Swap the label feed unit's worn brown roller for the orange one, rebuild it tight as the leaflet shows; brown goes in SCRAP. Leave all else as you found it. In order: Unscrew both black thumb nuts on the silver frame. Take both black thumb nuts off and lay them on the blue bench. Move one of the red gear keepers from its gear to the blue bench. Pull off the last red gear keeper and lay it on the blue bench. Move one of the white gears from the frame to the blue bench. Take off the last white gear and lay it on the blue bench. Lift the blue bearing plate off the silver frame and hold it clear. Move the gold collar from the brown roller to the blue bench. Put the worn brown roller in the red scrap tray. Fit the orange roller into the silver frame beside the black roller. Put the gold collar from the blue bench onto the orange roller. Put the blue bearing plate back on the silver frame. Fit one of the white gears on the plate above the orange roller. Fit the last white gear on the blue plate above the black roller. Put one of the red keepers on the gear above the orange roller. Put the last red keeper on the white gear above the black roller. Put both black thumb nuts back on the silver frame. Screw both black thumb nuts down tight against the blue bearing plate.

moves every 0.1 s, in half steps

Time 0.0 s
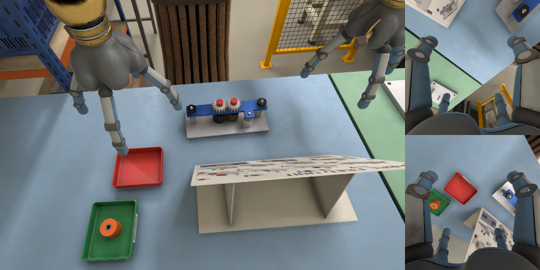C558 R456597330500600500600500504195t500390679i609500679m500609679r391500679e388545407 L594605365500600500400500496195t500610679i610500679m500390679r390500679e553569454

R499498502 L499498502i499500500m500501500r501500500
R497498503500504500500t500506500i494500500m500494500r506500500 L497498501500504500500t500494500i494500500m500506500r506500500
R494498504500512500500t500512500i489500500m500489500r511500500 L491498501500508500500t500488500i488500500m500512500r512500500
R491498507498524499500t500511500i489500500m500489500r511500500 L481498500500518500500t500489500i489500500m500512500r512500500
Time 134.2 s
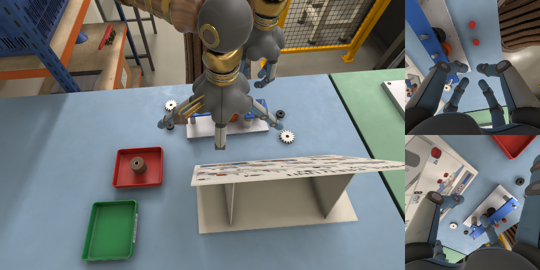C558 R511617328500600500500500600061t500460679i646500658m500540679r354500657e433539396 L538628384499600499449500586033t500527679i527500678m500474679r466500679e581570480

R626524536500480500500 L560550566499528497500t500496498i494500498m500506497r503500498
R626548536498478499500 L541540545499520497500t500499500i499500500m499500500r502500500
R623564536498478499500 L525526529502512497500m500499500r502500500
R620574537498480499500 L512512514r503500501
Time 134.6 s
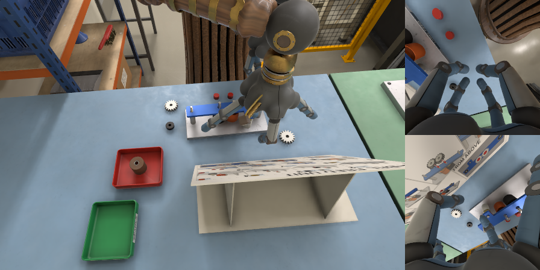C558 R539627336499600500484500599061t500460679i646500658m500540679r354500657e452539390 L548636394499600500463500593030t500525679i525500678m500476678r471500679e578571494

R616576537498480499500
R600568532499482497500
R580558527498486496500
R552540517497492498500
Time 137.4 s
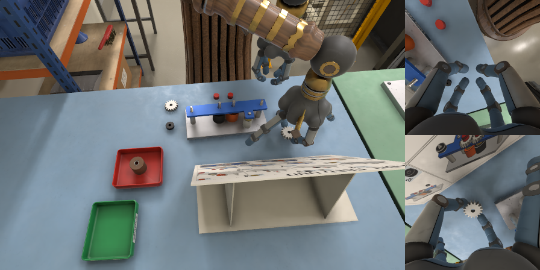C558 R564645343500600500469500595041t500471678i638500664m500532678r362500665e479540390 L556637395500600500463500593032t500526679i526500679m500474678r474500679e578571497

R471418513500498500500t500510496i492500506m500485494r508500506 L555500505
R449414523502496501500i492500505r508500505 L537498504
R426424530502496501500i492500505r508500505e410516518 L517498503
R408436536502494501500i492500505r507500504e404522531
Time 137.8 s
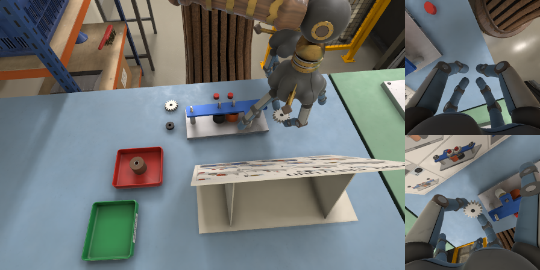C558 R555629347501600499467501594041t500471679i629500670m500532678r371500671e461541391 L564637396499600500463500593032t500526679i526500679m500474678r474500679e577571499

R401454541502494501500i492500505r507500504e402510528
R401472541503494502500i491500505r507500504e397478501
R403488542503494502500e398458488
R405498539502494504500r504500502e407470503
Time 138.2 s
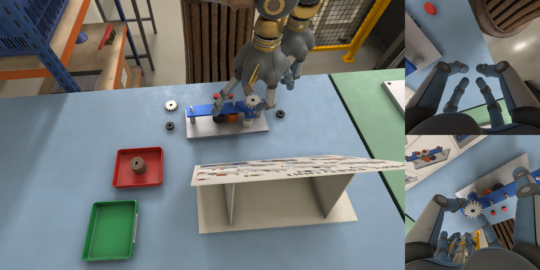C558 R531622357501600499462502592041t500471679i619500676m500532678r379500675e437539394 L563637395500600500463500593032t500526679i526500679m500474678r474500679e577571499

R421506534503494502500i497500501r503500501e429488521
R445512525
R470512515i497500501r503500501 L502498504
R489508507
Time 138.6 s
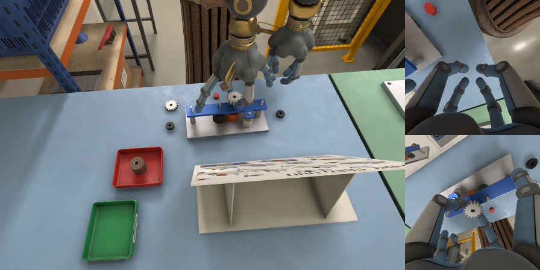C558 R521625361501600500460501592041t500471679i616500677m500532678r382500676e425538399 L563637396500600500463500593032t500526679i526500679m500474678r474500679e577571499

hold
hold
hold
hold
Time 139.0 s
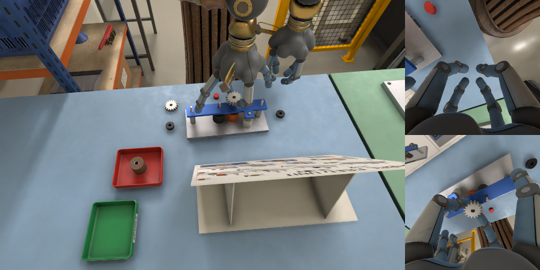C558 R521625361501600500460500592041t500471679i616500677m500532678r383500677e425538399 L563637395500600500463500593032t500526679i526500679m500474678r474500679e577571499

R502498504499500502500
R503500502
R503504502
R502506501
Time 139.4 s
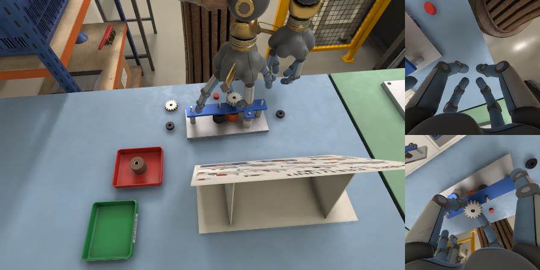C558 R521626361500600500460500592041t500471679i616500677m500532678r383500677e426538399 L563637396500600500463500593032t500526679i526500679m500474678r474500679e577571499

R501508503
R501508503
R501504503
R501500503
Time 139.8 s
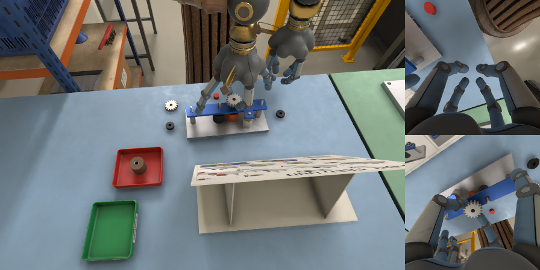C558 R521627361500600500460500592041t500471679i616500677m500532678r383500677e426538399 L563637396500600500463500593032t500526679i526500679m500474678r474500679e577571499

R501500503
hold
hold
hold
R501502503
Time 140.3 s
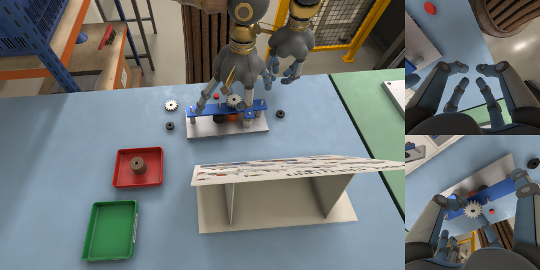C558 R521628361500600500460500592041t500471679i616500677m500532678r383500677e426538399 L563637396500600500463500593032t500526679i526500679m500474678r474500679e577571499

R501506503
R501514503
R501518503
R501516503
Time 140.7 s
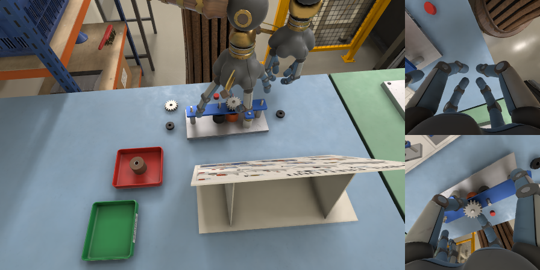C558 R521631361500600500460500592041t500471679i616500677m499532678r383500677e427539399 L563637396500600500463500593032t500526679i526500679m500474678r474500679e577571499

R501510503
hold
hold
hold
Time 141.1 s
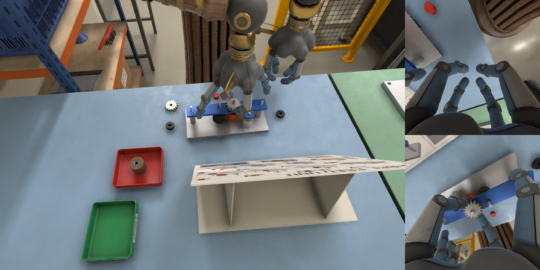C558 R521632361500600500460500592041t500471679i616500677m500532678r383500677e427539400 L563637396500600500463500593032t500526679i526500679m500474678r474500679e577571499

R502500501t500505498m501493497
Rt500501500m500499500
Rt500499500m500501500
R501498503t500498500m500501500
Rt500498500m500502500
R501494503t500497500m500502500
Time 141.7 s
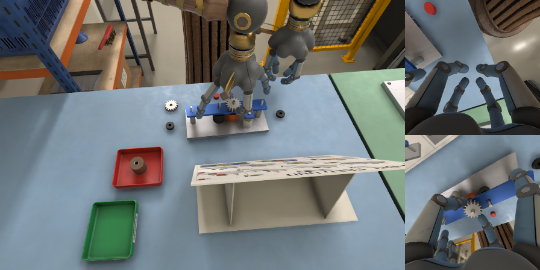C558 R521632361500600500460500592046t500468679i616500677m500534679r383500677e427539400 L563637396500600500463500593032t500526679i526500679m500474678r474500679e577571499

R501486503t500491500i513500494m500507500r488500494
R495478504i517500491m500506500r481500489
R479466508i517500490m500504500r478500486
R460458513500504500500i515500490r484500489
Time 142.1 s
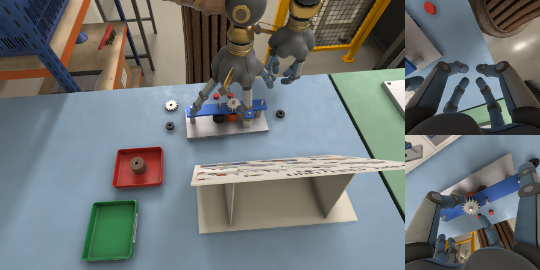C558 R519628361500600500460500592060t500460679i630500669m500540679r367500667e424538400 L563637395500600500463500593032t500526679i526500679m500474678r474500679e577571499

R433470523500506500500i514500489r489500491
R408486529502508501500i510500492r494500495
R390498532502510501500i505500495e413486560
R380506538502512501500e409482571
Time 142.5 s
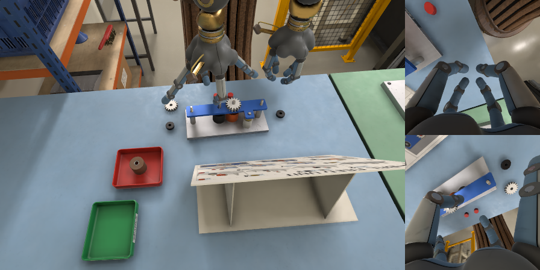C558 R503623366500600500465500594061t500459679i641500662m500540679r358500661e407535410 L563637396500600500463500593032t500526679i526500679m500474678r474500679e577571499

R377522538502512501500i505500496r495500496e414478574
R381538536502510501500e426478572
R398554530502508501500r497500497e448486564
R420566524501508503500i504500496
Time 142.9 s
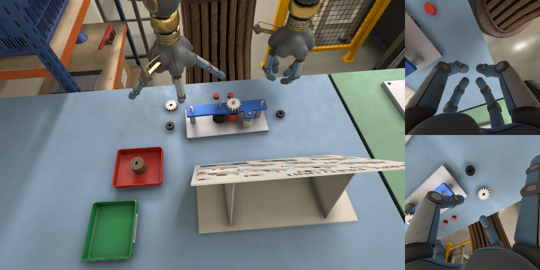C558 R475632374500600500473500596061t500459679i644500660m500540679r354500658e390530426 L563637396500600500463500593032t500526679i526500679m500474678r474500679e577571499

R448564518
R471554510500502500500
R490538505500502500500i504500496
R497522505
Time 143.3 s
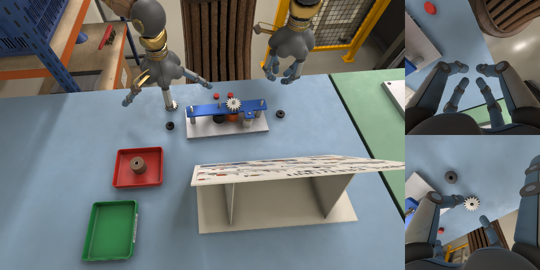C558 R467644376500600500476500597061t500459679i643500660m500540679r354500658e389531431 L563637395500600500463500593032t500526679i526500679m500474678r474500679e578571499

R501508503e505508503
hold
hold
hold
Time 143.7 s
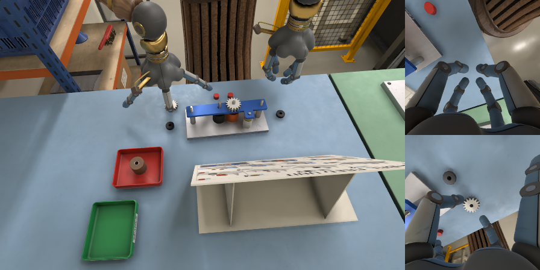C558 R466645376500600500476500597061t500459679i643500660m500540679r354500658e389532431 L563637396500600500463500593032t500526679i526500679m500474678r474500679e577571499

hold
R505506503
R507514504
R507522504498502499500
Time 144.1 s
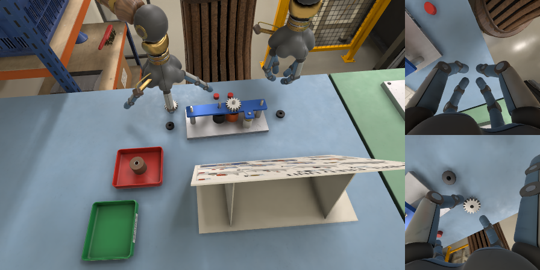C558 R467648376500600500476500597061t500459679i643500660m500540679r354500658e390533431 L563637396500600500463500593032t500526679i526500679m500474678r474500679e577571499

R505526503
R502520504
R501510503t500504500i503500497m500497500
R501504503t500506500m500495500
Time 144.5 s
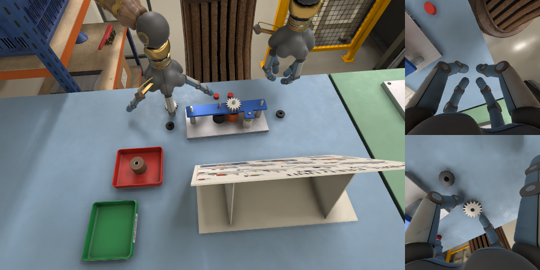C558 R467652376500600500477500597058t500461679i643500661m500539679r354500658e392535431 L563637396500600500463500593032t500526679i526500679m500474678r474500679e577571499

R501502503t500506500m500495500
Rt500506500m500495500
Rt500506500m500495500
Rt500506500m500495500
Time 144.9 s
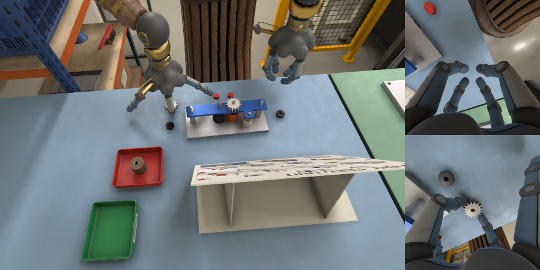C558 R467652376500600500477500597045t500469679i642500661m500533679r354500658e392535431 L563637396500600500463500593032t500526679i526500679m500474678r474500679e577571499

Rt500506500m500495500
Rt500504498i503500497m500494498r501500501
R501492503t500507496i500501500m500488495r507500506
R502480501t500510494i496500503m500483492e497498501
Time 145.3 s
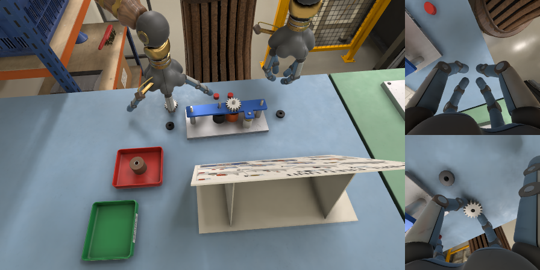C558 R467651376500600500477500597042t500471679i640500663m500532679r358500661e392535431 L563637396500600500463500593032t500526679i526500679m500474678r474500679e578571499

R502458501t500506497i493500505m500489495r508500506e490490501
R507438500t500507496i493500505m500488494r508500506e487482495
R522426494500498500500t500508496i496500503m501487494r508500506e492482481
R542420488502494501500t500510495i499500500m501486493r508500505e504488465
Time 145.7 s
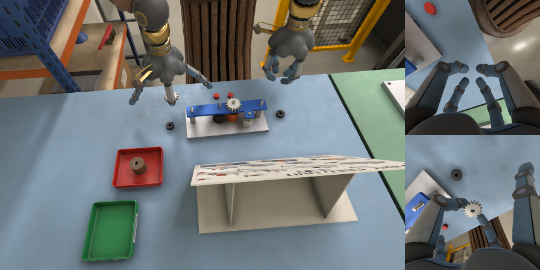C558 R470637375500600499476501597041t500470679i629500671m500531678r367500668e389531430 L563637396500600500463500593032t500526679i526500679m500474678r474500679e577571499

R565422476502492501500i501500499r508500505
R587428468500490500500m500486494r508500505
R606446463500488500500i503500498r508500505
R612464460500486500500r509500505e581518420
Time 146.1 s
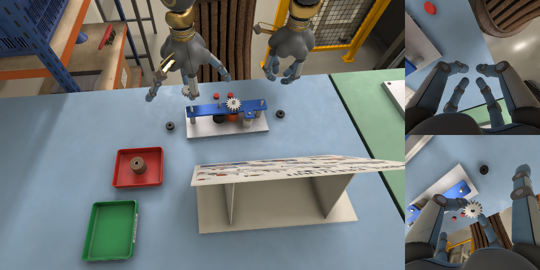C558 R490624367500600500468500595041t500470678i625500674m500531678r377500674e397531416 L563637395500600500463500593032t500526679i526500679m500474678r474500679e578571499

R607482461500488500500e586520430
R594494468500490500500e580516441
R570500477498492499500e561510457
R548504487498494499500r502500501e542508472
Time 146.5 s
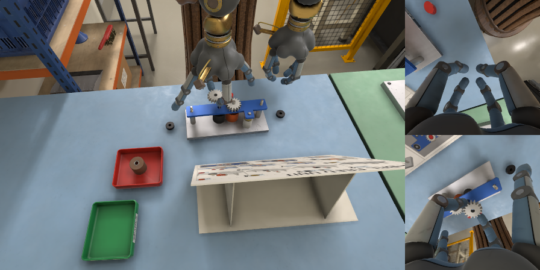C558 R508623361500600501461499592041t500470678i626500673m500531678r382500676e414535403 L563637395500600500463500593032t500526679i526500679m500474678r474500679e577571499

R525508494
R510512499
hold
R501502503
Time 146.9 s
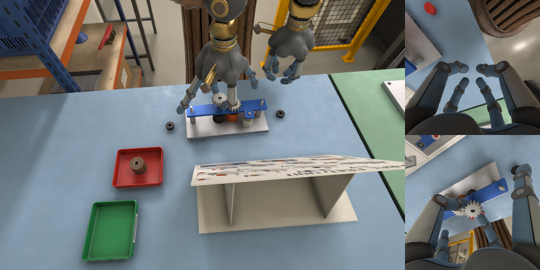C558 R510625360500600500460500592041t500470678i626500673m500531678r383500677e417536402 L563637396500600500463500593032t500526679i526500679m500474678r474500679e577571499

hold
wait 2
R502500501
R501502498498498499500
R501504498
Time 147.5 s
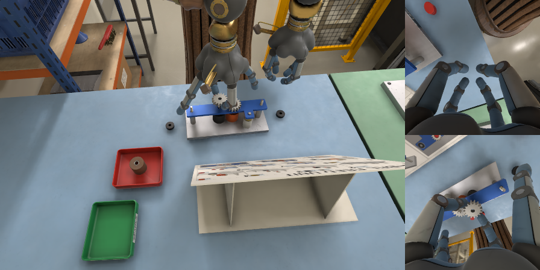C558 R510625359500600500460500592041t500470678i626500673m500531678r383500677e417536402 L563637396500600500463500593032t500526679i526500679m500474678r474500679e577571499

R502506501
R502506504
R502506504
R501504503
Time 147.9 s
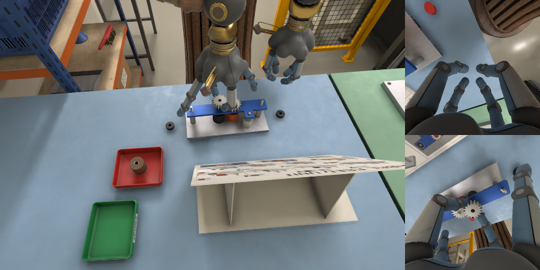C558 R510627359500600500460501591041t500471678i626500673m500531678r383500677e417536402 L563637396500600500463500593032t500526679i526500679m500474678r474500679e577571499

R502502501
hold
hold
hold
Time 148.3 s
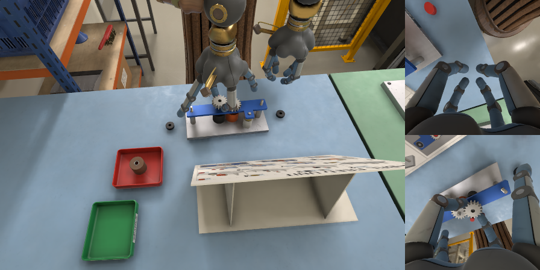C558 R510628359500600500460500591041t500471678i626500673m500532679r383500677e417536402 L563637396500600500463500593032t500526679i526500679m500474678r474500679e577571499

R502504501499500502500
R502510501
R502512501
R501512503
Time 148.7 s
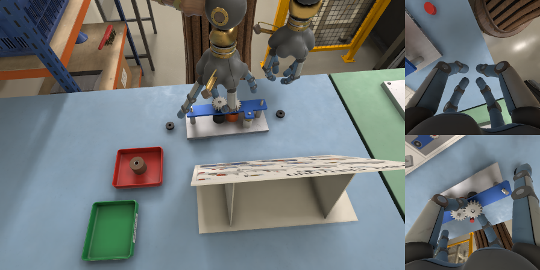C558 R510629359500600500460500591041t500471678i626500673m500532679r383500677e418537402 L563637396500600500463500593032t500526679i526500679m500474678r474500679e577571499

hold
hold
R502498501
hold
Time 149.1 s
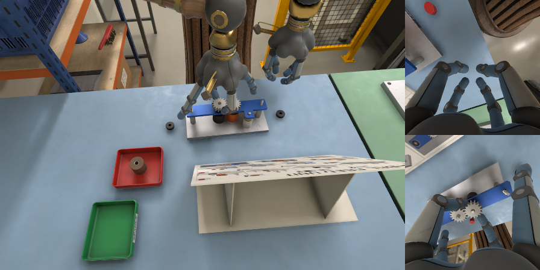C558 R510631359500600499460500591041t500471678i626500673m500532679r383500677e418537402 L563637396500600500463500593032t500526679i526500679m500474678r474500679e577571499

Rt500508496m499485493r501500500
R502502501
R502506501
R502506501
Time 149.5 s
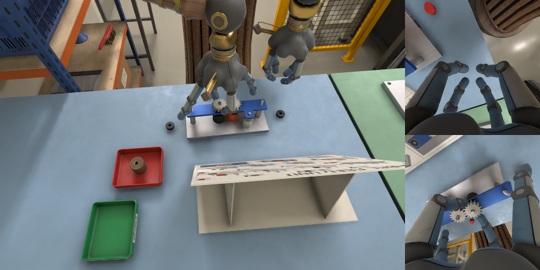C558 R510631359500600500460500591041t500471678i626500673m499532678r384500677e418537402 L563637396500600500463500593032t500526679i526500679m500474678r474500679e577571499

R502506501
hold
hold
hold
R502500501t500504499i502500499m500492497
